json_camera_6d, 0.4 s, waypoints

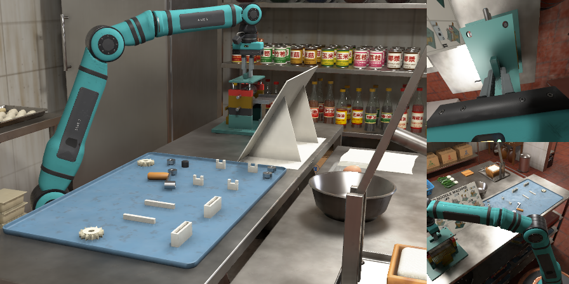R 131 -261 2172, 0 97 24, -94 -8 33, 14. Base. Camera 495, 0 -97 -25
{"arm": {"position": [0.131, -0.261, 2.172], "rotation": [-0.337, 0.226, -0.914, -0.942, -0.080, 0.327], "gripper": 0.014}, "base": [0.000, 0.000, 0.000]}

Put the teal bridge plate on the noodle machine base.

{"arm": {"position": [0.131, -0.242, 2.177], "rotation": [-0.333, 0.228, -0.915, -0.943, -0.078, 0.324], "gripper": 0.000}, "base": [0.000, 0.000, 0.000]}
